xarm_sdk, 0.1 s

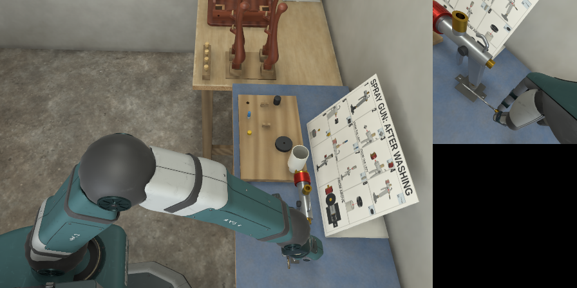R 41 -501 960, 7 28 -96, -14 -95 -29, 0, tips 16 36 124, 16 54 126, 6 44 66. Base. Camera -189 -272 1831, 55 -8 -83, -11 -99 2
arm.set_servo_cartesian([41.1, -501.0, 960.3, -163.2, -1.6, -8.6])
arm.set_gripper_position(0)
arm.move_thumb(15.6, 35.8, 124.4)
arm.move_index(16.2, 53.8, 125.8)
arm.move_middle(6.3, 44.3, 65.9)
base.move(0.0, 0.0, 0.0)

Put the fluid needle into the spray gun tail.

arm.set_servo_cartesian([3.2, -532.2, 984.5, -159.4, -0.9, -10.7])
arm.move_thumb(16.6, 41.2, 123.0)
arm.move_index(17.0, 48.5, 124.1)
arm.move_middle(6.3, 44.3, 65.8)
